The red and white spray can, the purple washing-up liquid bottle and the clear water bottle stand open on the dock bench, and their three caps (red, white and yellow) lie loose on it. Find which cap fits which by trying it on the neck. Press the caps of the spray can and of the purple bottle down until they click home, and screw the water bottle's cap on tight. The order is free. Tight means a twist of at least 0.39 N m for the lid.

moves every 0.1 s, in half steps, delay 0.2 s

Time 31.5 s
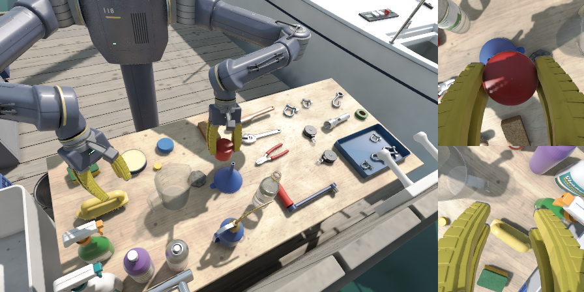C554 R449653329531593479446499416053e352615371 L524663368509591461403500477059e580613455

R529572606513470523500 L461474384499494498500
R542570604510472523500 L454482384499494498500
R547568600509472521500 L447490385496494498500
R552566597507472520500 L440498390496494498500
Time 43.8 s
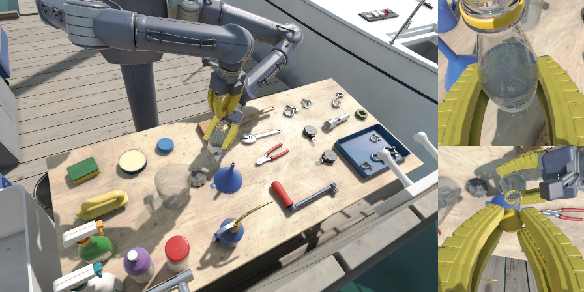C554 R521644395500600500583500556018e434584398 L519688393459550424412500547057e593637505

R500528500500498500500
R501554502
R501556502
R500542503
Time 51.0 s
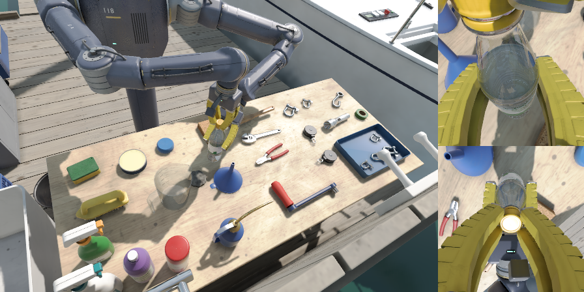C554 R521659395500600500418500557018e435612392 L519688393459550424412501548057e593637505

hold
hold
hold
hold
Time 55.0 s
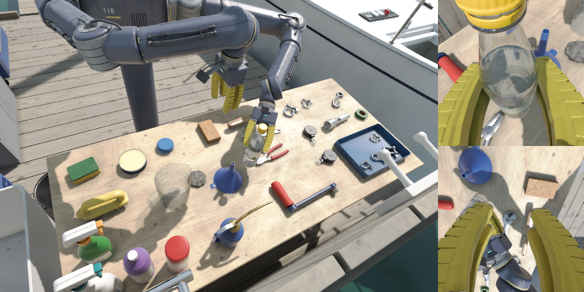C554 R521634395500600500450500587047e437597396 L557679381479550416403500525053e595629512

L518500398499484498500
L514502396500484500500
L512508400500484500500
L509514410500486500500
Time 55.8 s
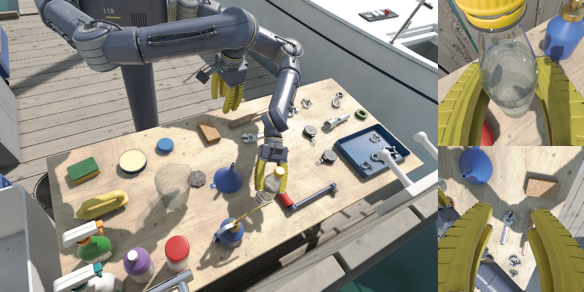C554 R521635395500600500450500587047e437597396 L566684344496550414400500504053e588639479

L497508500
hold
hold
L498502501500500500540
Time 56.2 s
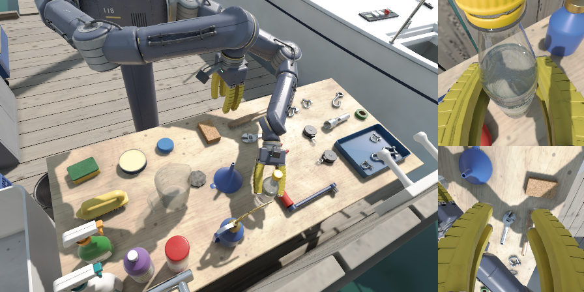C554 R521634395500600500450500587047e437597396 L566688344497550413400500504053e588642478

hold
hold
hold
hold
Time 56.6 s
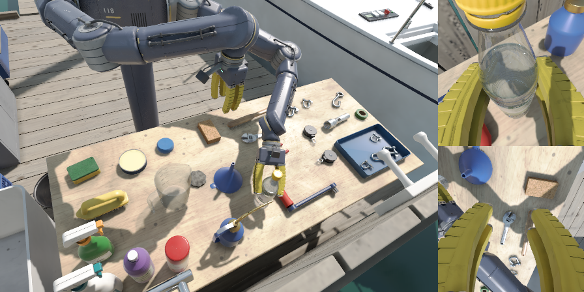C554 R521634395500600500450500587047e437597396 L565688344497550413400500504056e588642478

hold
hold
hold
L501498504
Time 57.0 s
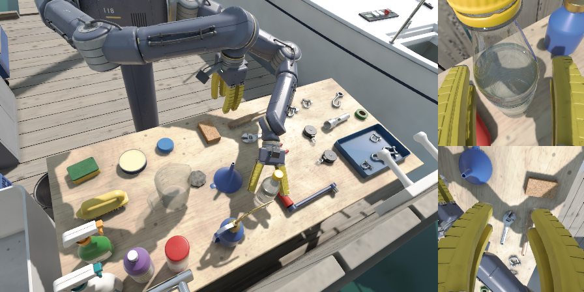C554 R521634395500600500450500587047e437597396 L565688344497550413400500504094e588642478

L502484526
L503470550
L505464562
L502464562
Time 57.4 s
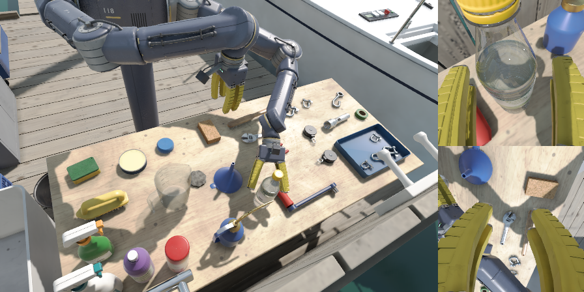C554 R521635395500600500450500587047e437597396 L566686348497550413400500504094e588641480

L502466562
L502466559
L502480536
hold
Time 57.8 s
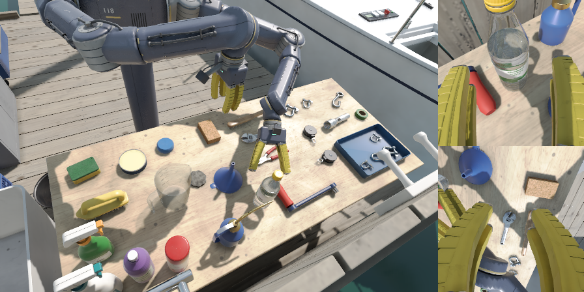C554 R521634395500600500450500587047e437597396 L566677364497550413400500504094e593635496

hold
L500500500
hold
hold
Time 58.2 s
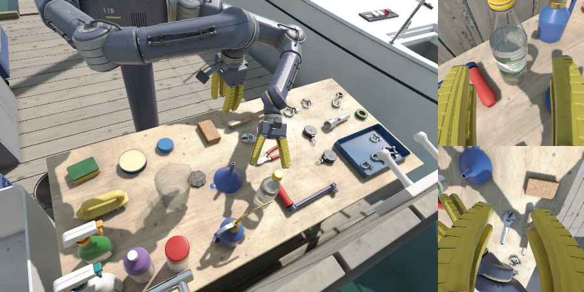C554 R521634395500600500450500587047e437597396 L566676365497550413400500504094e593634498

hold
hold
hold
hold
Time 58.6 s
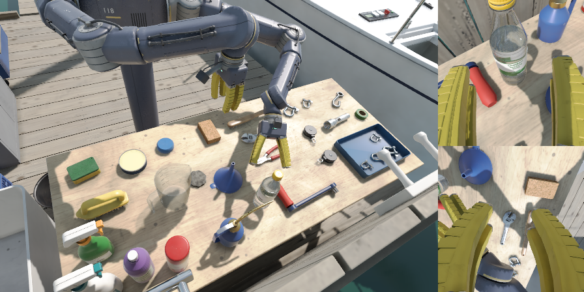C554 R521634395500600500450500587047e437597396 L566676365497550413400500504094e593634498

hold
hold
hold
hold
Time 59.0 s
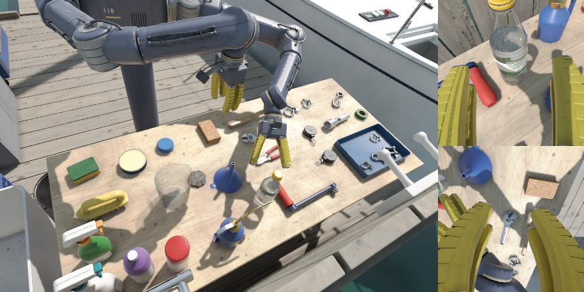C554 R521634395500600500450500587047e437597396 L566676365497550413400500504094e593634498

done
